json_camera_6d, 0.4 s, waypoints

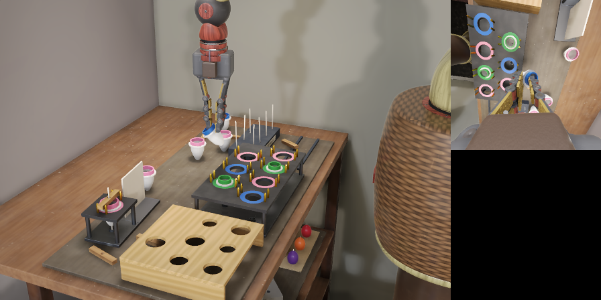R -27 -70 1338, 1 91 41, -98 -8 20, 13. Base. Camera 687, 0 -91 -41
{"arm": {"position": [-0.027, -0.070, 1.338], "rotation": [-0.217, 0.401, -0.890, -0.976, -0.084, 0.200], "gripper": 0.013}, "base": [0.000, 0.000, 0.000]}

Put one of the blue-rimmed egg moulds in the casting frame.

{"arm": {"position": [-0.018, -0.064, 1.326], "rotation": [-0.502, 0.359, -0.787, -0.865, -0.200, 0.460], "gripper": 0.000}, "base": [0.000, 0.000, 0.000]}
